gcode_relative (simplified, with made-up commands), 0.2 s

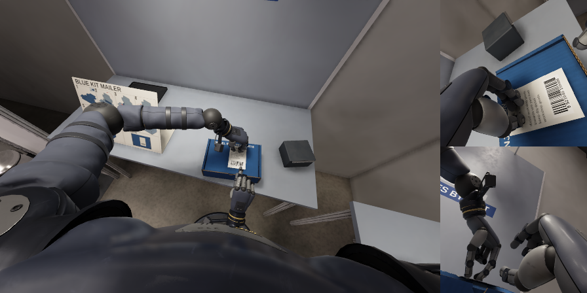R 332 -27 127, 99 4 -14, 14 -14 98, 19, tips 15 23 124, 15 71 125, 7 43 74, -10 40 66, -21 39 60. L 458 -11 92, 1 -1 -100, -22 97 -1, 10, tips 15 -33 125, 24 -58 126, 7 -58 126, -10 -40 66, -21 -39 60. Base. Camera 116 12 668, 51 8 -86, 16 -99 0

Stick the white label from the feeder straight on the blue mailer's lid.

T1 G91 G1 X-1.2 Y-26.4 Z9.3 A0.0 B0.0 C0.0 S25.0
T2 G91 G1 X-11.2 Y-0.2 Z9.1 A0.0 B0.0 C0.0 S17.5
T2 M100 (thumb) 0.1 -1.7 -0.2
T2 M100 (index) -0.3 -1.5 -0.4
